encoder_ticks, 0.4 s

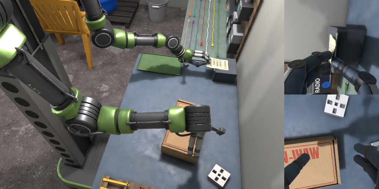R joints -7 15 86 30 -86 106, 589 -121 920, 9 -13 -99, -16 -98 12, 80, tips 0 -49 146, 12 48 147, -12 48 147. L joints 26 0 77 21 -43 -36, 614 389 869, 98 3 -20, -20 1 -98, 0, tips 0 6 145, 12 -7 146, -12 -7 146. Torso joints 728. Base. Camera 497 -506 1684, -17 59 -79, 97 23 -4
1967,2223,3030,2392,1064,3253,80,0,-49,146,12,48,147,-12,48,147,2344,2047,2929,2291,1560,1640,0,0,6,145,12,-7,146,-12,-7,146,728,0,0,2048

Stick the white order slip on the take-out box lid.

1967,2224,3028,2392,1065,3253,80,0,-49,146,12,48,147,-12,48,147,2393,1933,3145,2292,1450,1628,0,0,-1,141,12,-1,143,-12,-1,144,728,0,0,2048
